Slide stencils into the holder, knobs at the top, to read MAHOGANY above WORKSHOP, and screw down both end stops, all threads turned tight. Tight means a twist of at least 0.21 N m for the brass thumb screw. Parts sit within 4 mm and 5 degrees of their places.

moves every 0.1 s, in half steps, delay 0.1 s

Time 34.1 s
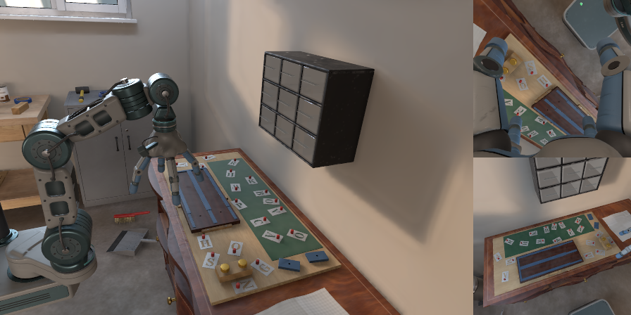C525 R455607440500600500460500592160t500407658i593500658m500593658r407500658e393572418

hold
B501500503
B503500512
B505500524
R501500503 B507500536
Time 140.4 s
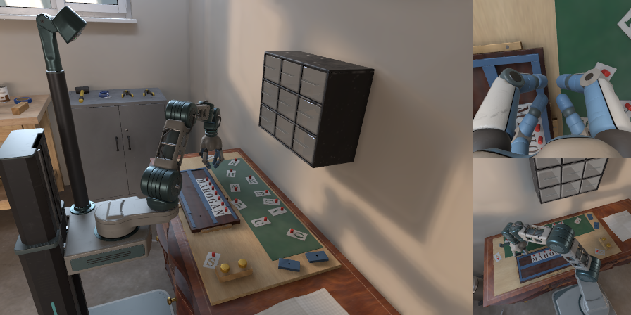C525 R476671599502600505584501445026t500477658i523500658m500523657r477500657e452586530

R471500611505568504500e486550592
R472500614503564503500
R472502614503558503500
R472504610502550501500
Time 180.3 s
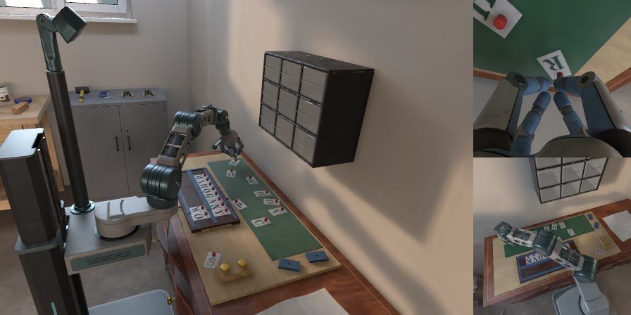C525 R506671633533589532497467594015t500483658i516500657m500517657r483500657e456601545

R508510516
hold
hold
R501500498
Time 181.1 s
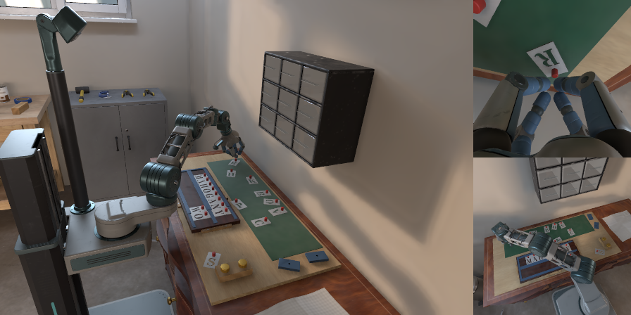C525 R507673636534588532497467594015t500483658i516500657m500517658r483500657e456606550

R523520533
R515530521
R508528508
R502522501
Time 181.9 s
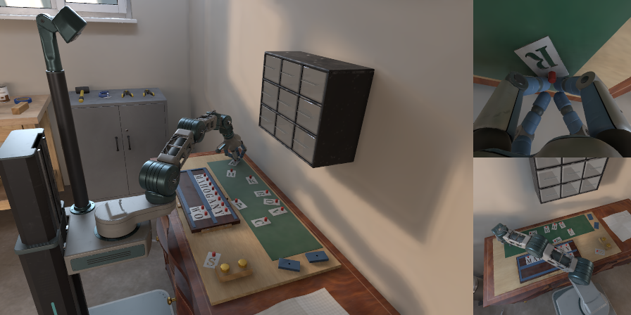C525 R510680640534588532497467594015t500483658i516500657m500517658r483500657e458612556

R464498466
R463498463
R465500464
R469500470e490484468
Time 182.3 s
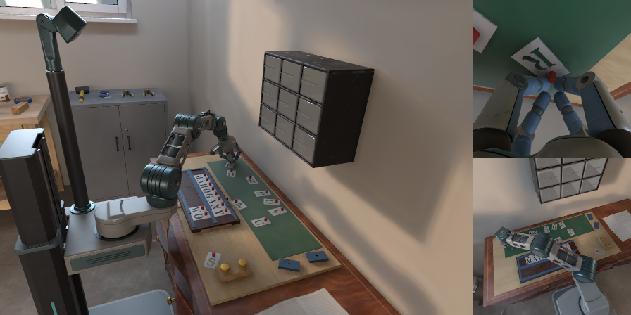C525 R502680633534588533496466594015t500483658i516500657m500517658r483500657e455605548

R476500475
R483500482
R492496494
R500488500498498499500t500494500i506500500m500506500r494500500
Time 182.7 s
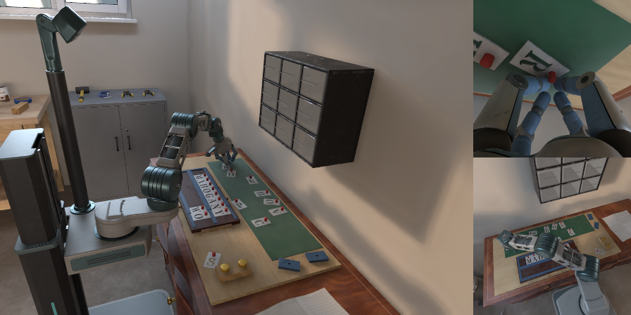C525 R498680629534588533497466594015t500483658i516500657m500517658r483500657e453602543

R500480500493492501500
R498474499486482503500
R497478497471460508500
R495486496458438513500
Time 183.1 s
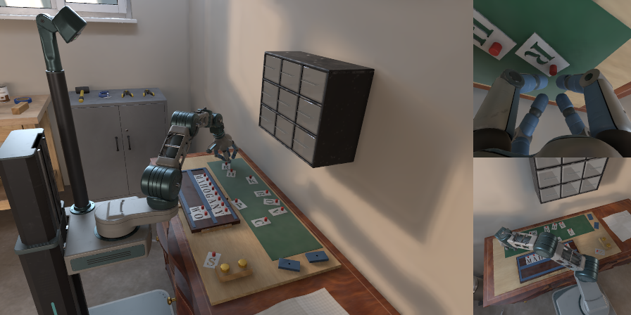C525 R497676628530591529487474596026t500477658i522500657m500522658r478500657e453601544

R494494493455428516500
R492498492459428520500
R490500492471444518500
R495504491482464512500
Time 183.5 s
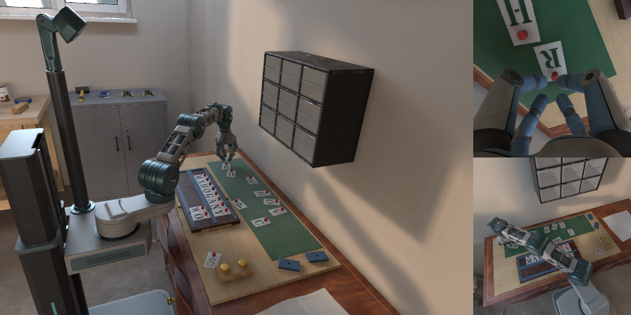C525 R495674627508599509443496582026t500477658i522500657m500523658r478500657e458607554

R496504494491482505500
hold
hold
hold
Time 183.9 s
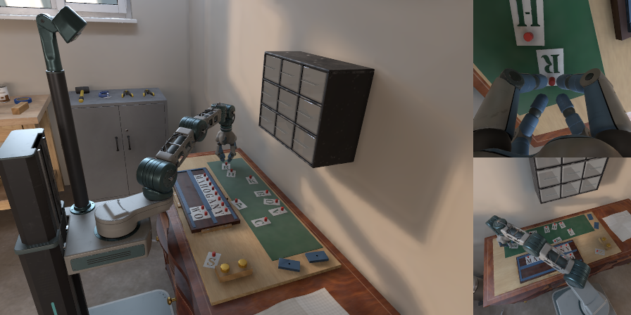C525 R494675625503600504434499575026t500477658i522500657m500523658r478500657e459612559

R502516501500492500500
R502532501500484500500
R502532501
R500520500500496500500
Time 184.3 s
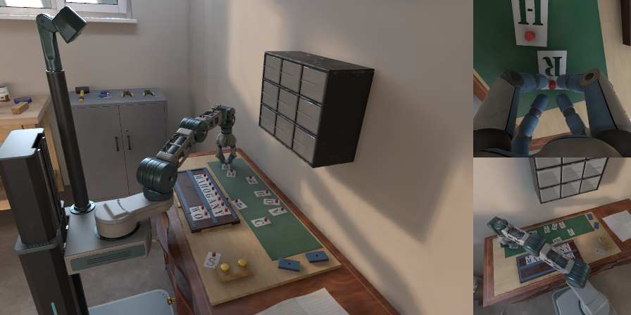C525 R495679626503600504429499571026t500477658i522500657m500523658r478500657e460613559

R500510500
hold
hold
Rt500505500i496500500m500495500r504500500
hold
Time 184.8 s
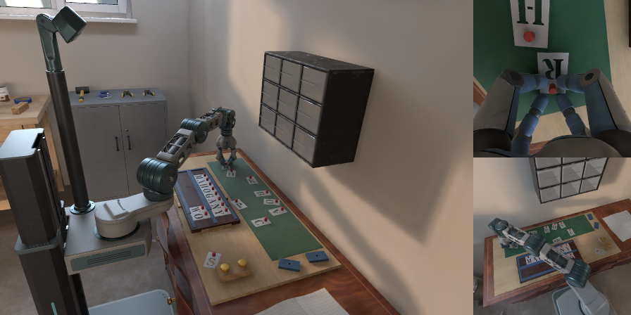C525 R495681626503600504429499570026t500477658i522500657m500523658r478500657e460613559

Rt500505500i496500500m500495500
Rt500506500i495500500m500495500r504500500
Rt500505500m500495500r504500500
Rt500506500i495500500m500495500r504500500
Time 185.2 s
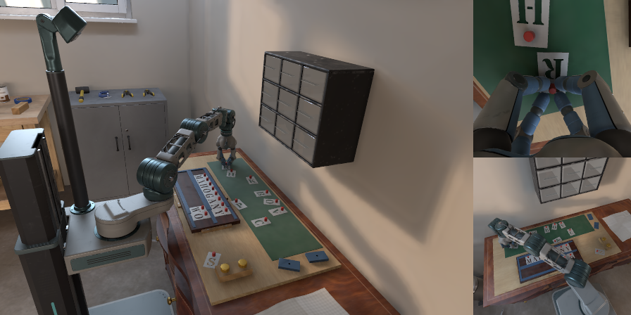C525 R495681626503600504429499570015t500483658i518500657m500517658r482500657e460613559

Rt500506500i495500500m500495500r504500500
Rt500501499i495500500m500499499r504500500
Rt500500499i501500500r504500501
Rt500504498i498500499m500496498r501500500
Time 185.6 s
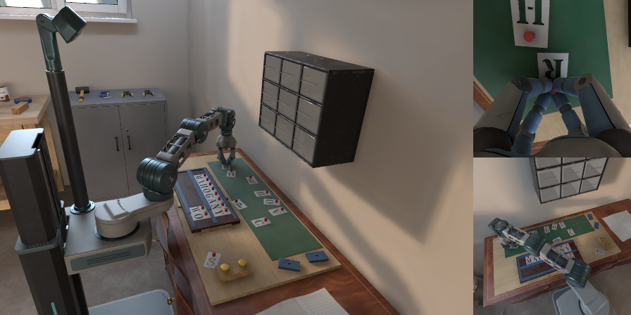C525 R495681626503600504429499570008t500487659i514500658m500515659r486500657e460613559

Rt500507497i493500496m500491496r504500497
Rt500509497i488500495m500488495r508500495
Ri489500495
Ri490500495
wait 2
R499480497
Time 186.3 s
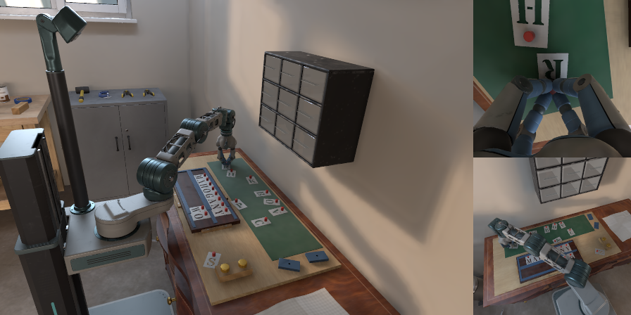C525 R495681626503600504429499570007t500488658i513500658m500514658r487500657e460613559

R499462493
R497450471500504500500
R496452442500508500500
R494466415502514501500e508430412
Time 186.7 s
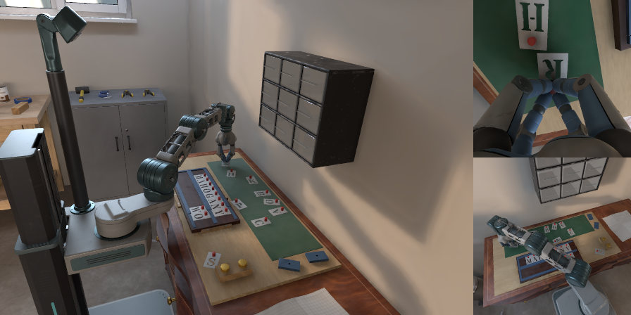C525 R494674622503600504430499571007t500488658i513500658m500514658r487500657e460609556

R491486401501520503500t500509496i489500494m500487494r510500495e508436402
R491498397499522502500t500510495i487500493m500486493r511500494e501442403
R490500399499524502500m500485493
R489500400499526502500m500486493
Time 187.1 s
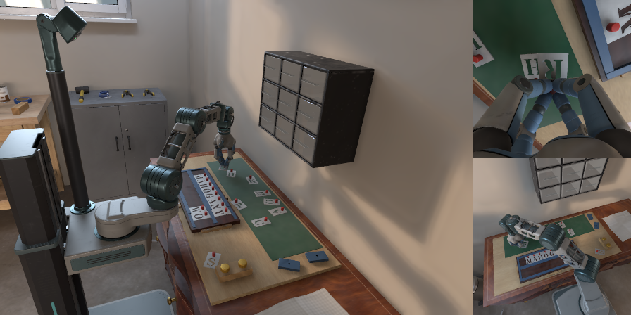C525 R492671601504600505441498581006t500488658i513500658m500514658r487500657e460595536

R490500403500528504500r511500494
R491500406498528504500
R491500406498530504500
R491500407498530504500
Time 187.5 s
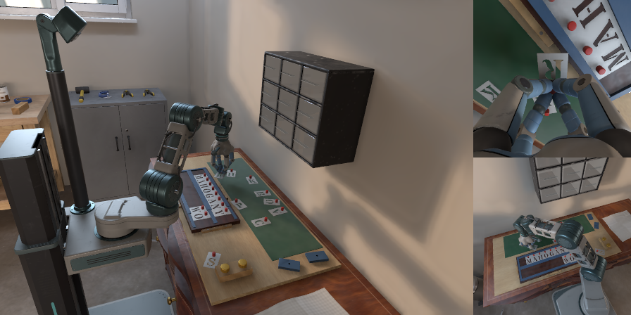C525 R490671581503600505459497591006t500489658i513500658m500514658r487500657e458585518

R491498407498530504500
R492498408498530504500
R492500410498530504500
R492500410497530503500
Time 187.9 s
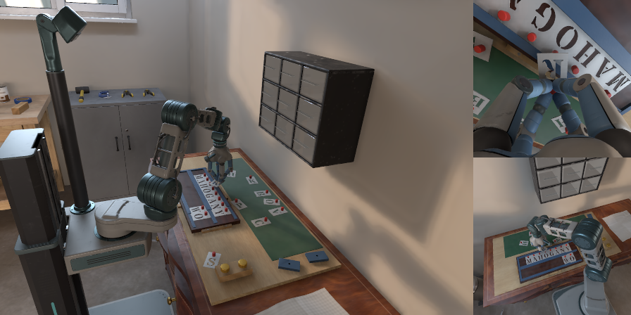C525 R488671561502600504480497598006t500489658i513500658m500514658r487500657e455579502

R492500410497530501500
R492500408497530501500
R491500406498530504500t500509496i489500494m500488494r509500495
R491500406498530504500t500507496i491500495m500489495r508500496
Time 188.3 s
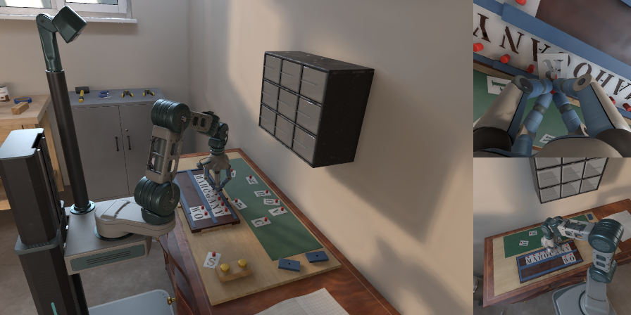C525 R486671542502600503502497600006t500489658i513500658m500514658r487500657e451575487

R491498406497528503500
R491498406497526501500t500508496i489500495m500488494r509500495
R490500403497526501500i490500495r508500495
R490500399497526501500
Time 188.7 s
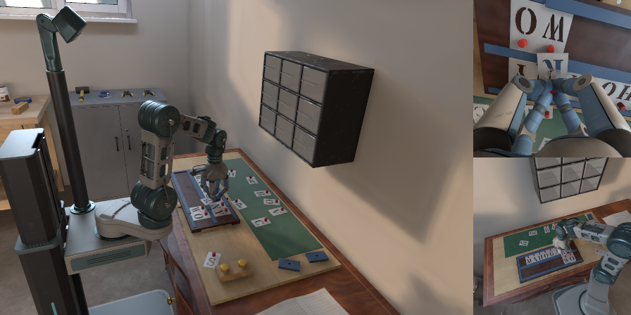C525 R484671522501600502523498597007t500488658i513500658m500514658r487500657e444572473

R492500399498524504500m500489495r507500496
R491504406499518502500i489500495m500488494r509500496
R493508417497514501500i490500495m501489494r507500496
R495516444497508501500t500507496
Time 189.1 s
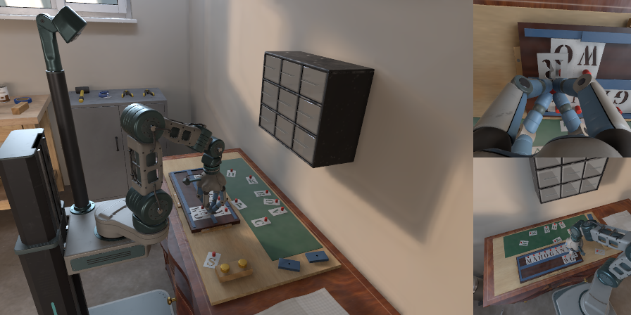C525 R482671501501600501538499593007t500488658i513500658m500514658r487500657e436571459

R497524471
R500518489m501489495
R499506497500502500500
hold
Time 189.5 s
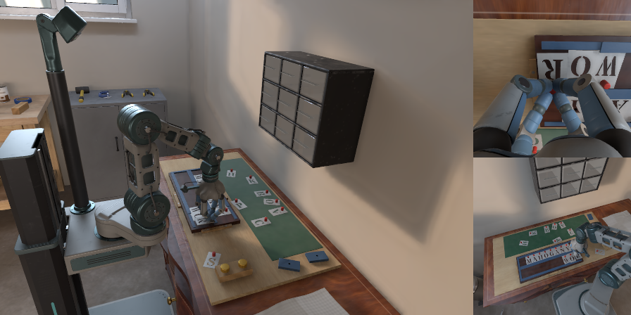C525 R481675495500600500540500592007t500488658i513500658m500514658r487500656e434571456

hold
R500506500499502493500
R498512499499504487500
R496512498500502489500
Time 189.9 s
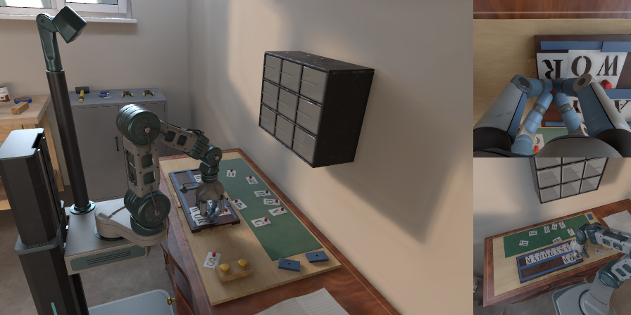C525 R481676495503600500542499591007t500488658i513500658m500514658r487500656e434571456

R496508498500500494500
R496504498e502500490
R496502498500500500500
R496504498500500506500
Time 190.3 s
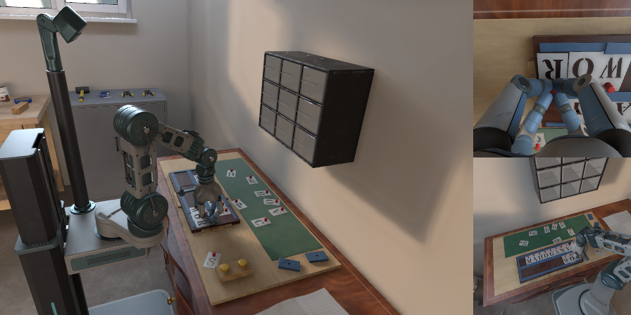C525 R481677495508600500542497591007t500488658i513500658m500514658r487500656e433571454

R501506503498500510500
R499504508497500507500t500508496i489501494m501487493r508501496
R497502514t500508497m501488494
R490502528t500508496i488501494m501487493r509501496
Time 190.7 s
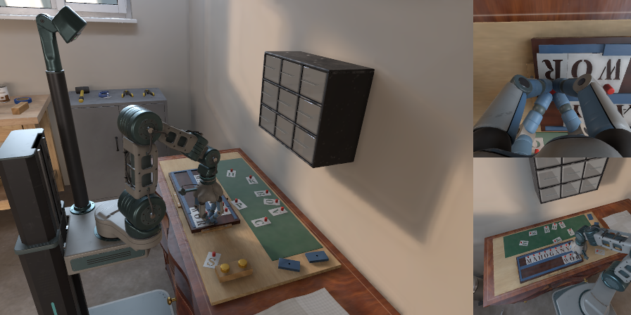C525 R480678496503600499542500591006t500488658i513500658m500514658r487500656e435572456

R486502540t500509496i487501493m501486493r510501495
R485502541t500510495m501486492
R485502537m501486493
R489502526m501486493
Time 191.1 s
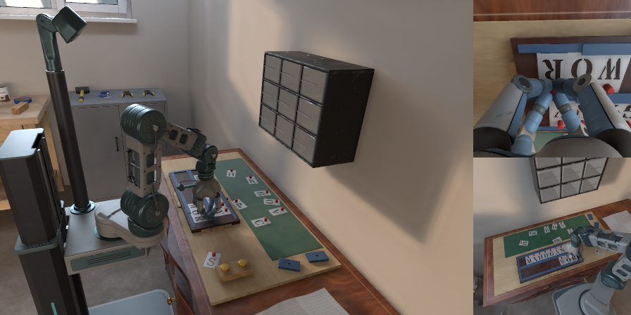C525 R478678503503600498542500591006t500488658i513500658m500514658r487500656e437572459

R494502515t500507497i490500495m501489495r508500497
Rt500502499i497500498m500496498r503500499
R499500502t500499500i501500500m500501500r499500500
Rt500497500i503500500m500503500r497500500
Rt500495500i505500500m500505500r495500500
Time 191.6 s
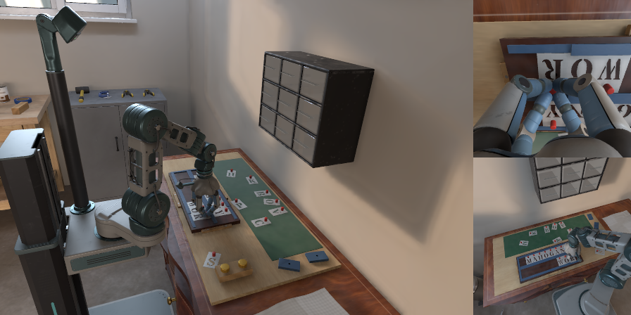C525 R477678506503600498542500591008t500487658i514500658m500515658r487500657e437572460

Rt500489499i510500499m500510499r488500500
Rt500491499i507500499m500507499r491500500
Rt500495499m500504499r496500500
R501496503
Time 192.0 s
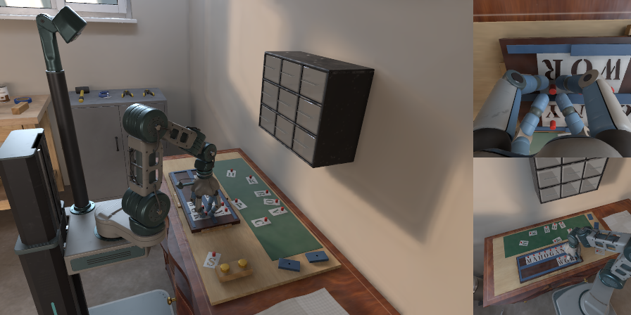C525 R477678506503600499542500591025t500478658i522500657m500522658r477500657e437572460

R502480505i500500501r501500501
R507466514500498500500
R524466540500488500500
R542476571499476502500
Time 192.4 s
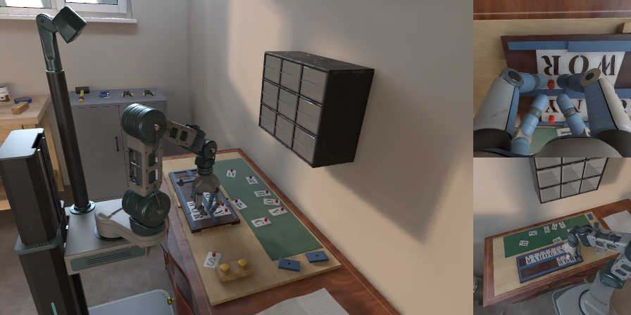C525 R477674507503600499542500591027t500477657i523500658m500523657r477500658e437572460

R554488594497464501500
R558496602498456499500
R557500603500448500500
R557500603500444500500e554530585
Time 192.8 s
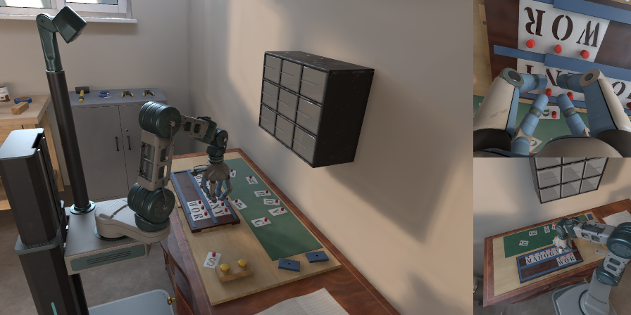C525 R488670525502600498519501598027t500477657i523500658m500523657r477500658e447573475

R556500601500442500500
R555500598500440500500
R557502599502438501500
R557502599502438501500
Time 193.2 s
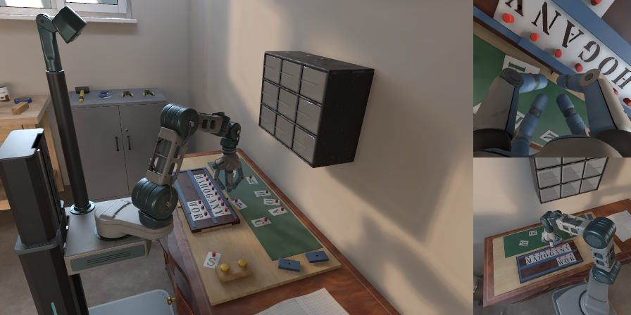C525 R500670546501600498477502597027t500477657i523500658m500523657r477500658e458580493

R557500599502440501500
R558500602500442500500
R559502602501444498500
R558502602503448499500
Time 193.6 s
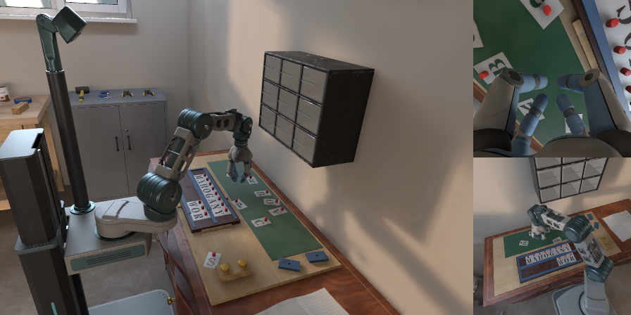C525 R512670567500600499437501578027t500477657i523500658m500523657r477500658e468590512

R554504596503458499500
R549510585503468499500
R533520557501480498500
R518526529501490498500
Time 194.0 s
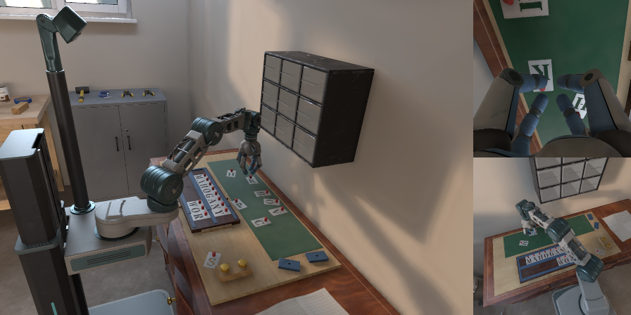C525 R523671587500600500416500554027t500477657i523500658m500523657r477500658e477604532

R507518509
hold
hold
hold
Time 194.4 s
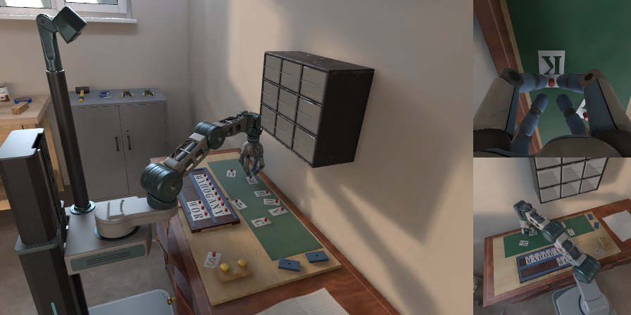C525 R526675590500600500414500550027t500477657i523500658m500523657r477500658e478609536

R501518503
R501534503
R501532503
R502518501
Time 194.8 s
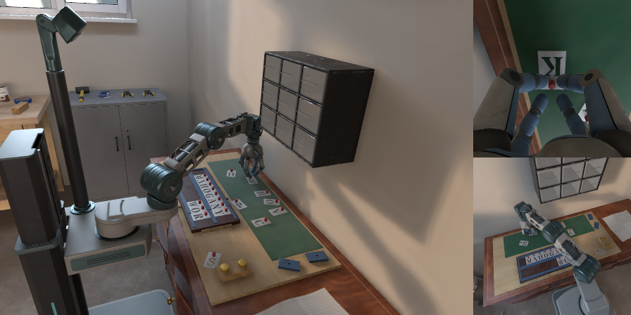C525 R526679591500600500414500550027t500477657i523500658m500523657r477500658e478610536

R500508500
hold
hold
Rt500505500i494500499m500496500r506500499
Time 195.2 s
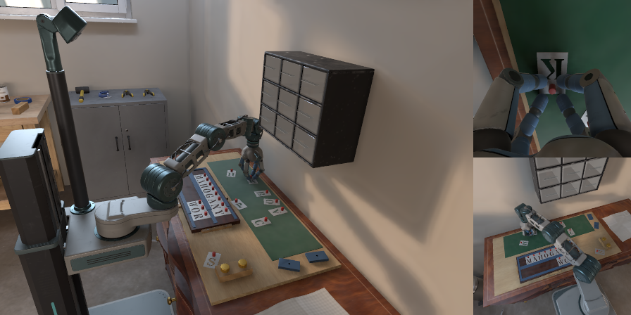C525 R526681591500600500414500550027t500477657i523500658m500523657r477500658e478611537

hold
Rt500505500i494500500m500496500r505500500
Rt500505500i495500500m500495500r504500500
Rt500505500i495500500r504500500
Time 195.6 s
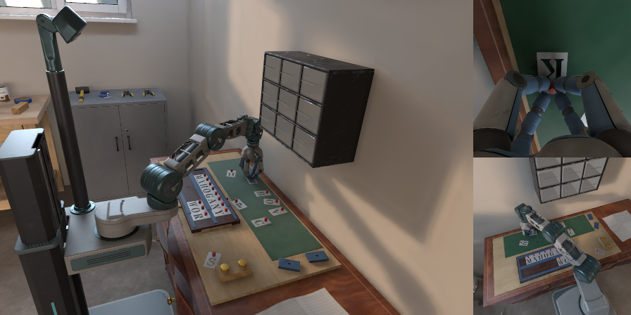C525 R526681591500600500414500551018t500482657i517500657m500519657r483500657e478611537

Rt500505500i495500500m500495500r505500500
Rt500505500i495500500m500495500r505500500
Rt500500499i500500499m500495500r499500500
Rt500502499i497500498m500498499r503500498
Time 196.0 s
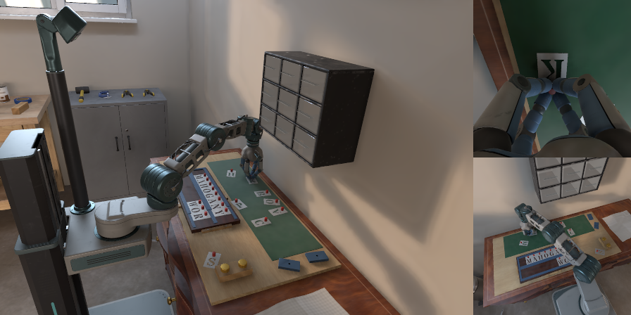C525 R526681591500600500414500551009t500486658i514500658m500514658r486500658e478611537

Rt500505497i492500496m500494496r508500496
Rt500508496i488500494m500491494r512500494
Rt500509496i487500494m500489494r513500494
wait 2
R501482498i487500493
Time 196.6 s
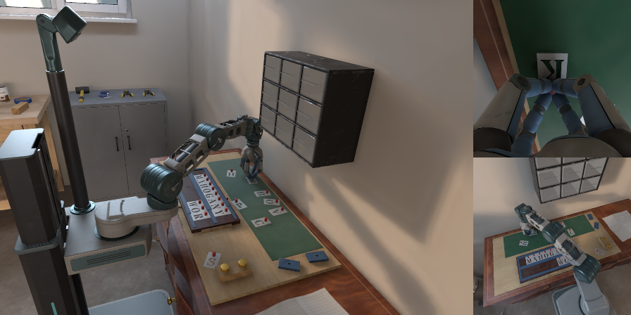C525 R526681591500600500414500550007t500487657i513500657m500513657r487500657e478611537

R498464495r512500493
R489452478500504500500
R482450460500510500500
R474464437499518502500e485448431
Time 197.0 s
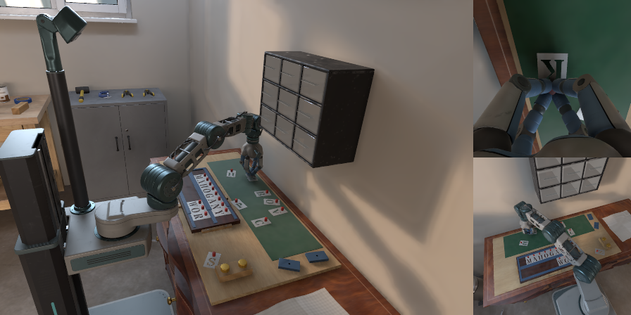C525 R525675589500600500414500551007t500488657i512500657m500513657r487500657e477607535

R467484424499524502500
R464496420499528502500
R462498424500530500500
R465500427500532500500
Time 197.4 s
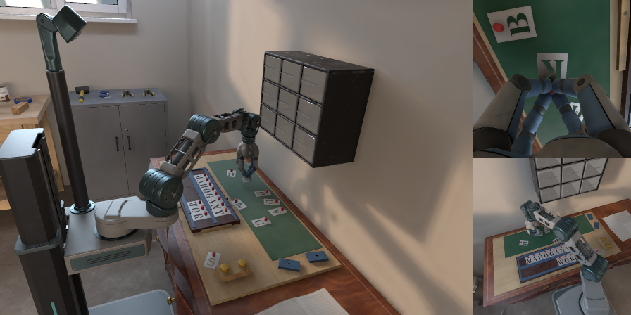C525 R519671575500600500424500565007t500488657i512500657m500513657r487500657e473596519

R468500426499534502500
R469500429499534502500
R469500433499534502500
R470498436499534502500
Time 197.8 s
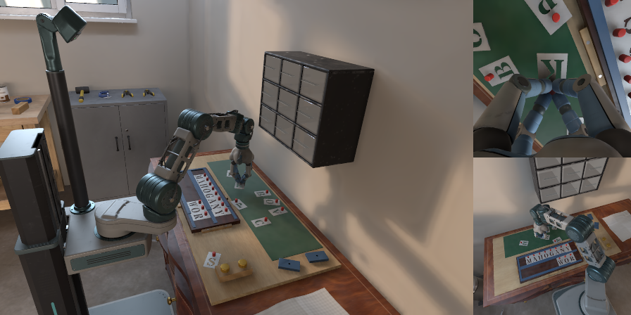C525 R511671559501600500442500581007t500488657i512500657m500513657r487500657e467587505

R471498434499536502500
R471500434499536502500
R470500436499536502500
R470500436500536500500
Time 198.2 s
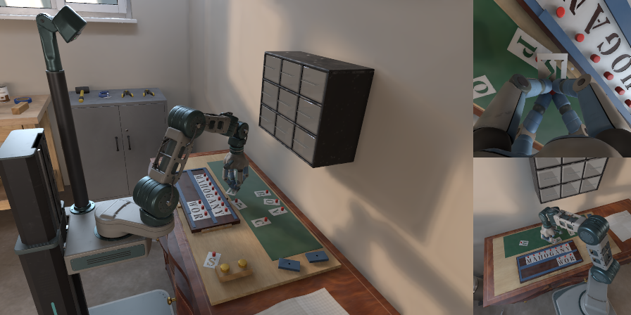C525 R505671546500600500465500594007t500488657i512500657m500513657r487500657e461581493

R471500434500536500500
R469498433499534502500
R469498433499534502500
R469500433499534502500
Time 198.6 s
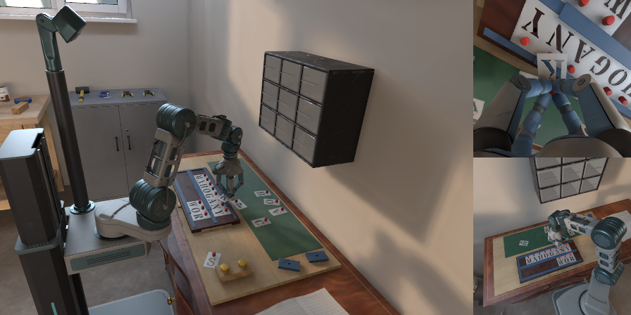C525 R498671532500600500490500599007t500488657i512500657m500513657r487500657e454576482

R470500431500534500500
R468500431499534502500
R467500428499534502500
R466500425499530502500
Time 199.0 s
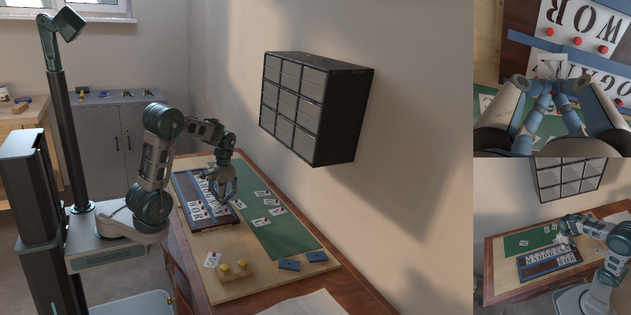C525 R491671517500600500515499599007t500488657i512500657m500513657r487500657e447573470

R465500423500528500500
R467504428500524500500
R472508437499520502500
R481516457
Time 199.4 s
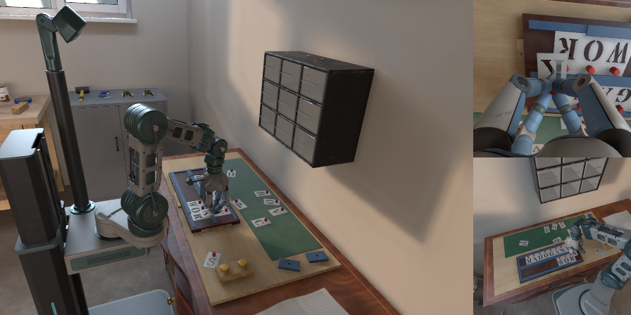C525 R484671502501600501536499593007t500488657i512500657m500513657r487500657e437571458

R489522478497504501500
R497516492
R499506497
hold
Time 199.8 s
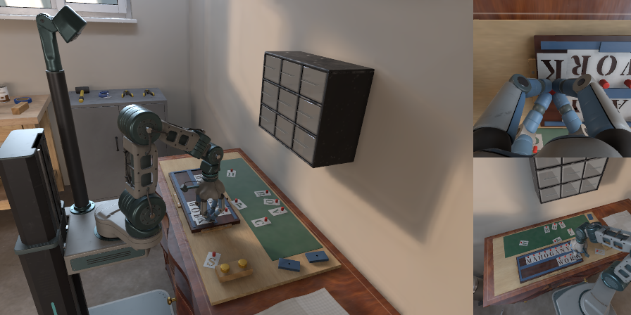C525 R481675496500600500540500591007t500488657i512500657m500513657r487500657e435571456

hold
R499506502502500496500
R498510499504500495500
R496510498504500495500
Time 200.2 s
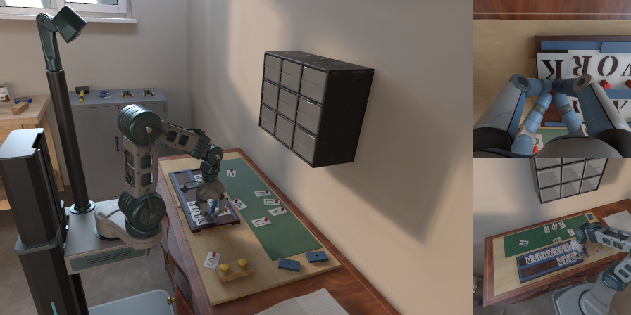C525 R481675496501600500540500591007t500488657i512500657m500513657r487500657e435571455

R498508499502500496500
R496506498
R494502498i487499493r512499494
R496502498498500506500
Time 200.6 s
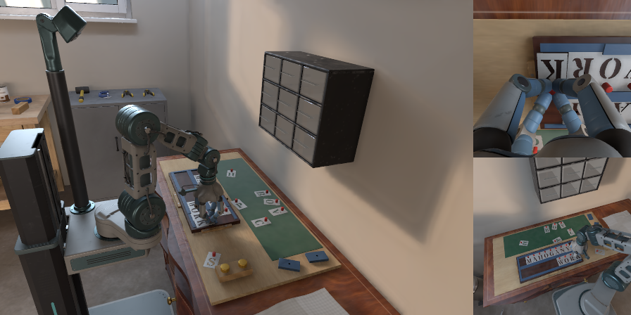C525 R481677495504600502540497591007t500488657i512500657m500513657r487500657e434571455

R501506503496500509500
R501506509
R497502514498500504500
R489500526
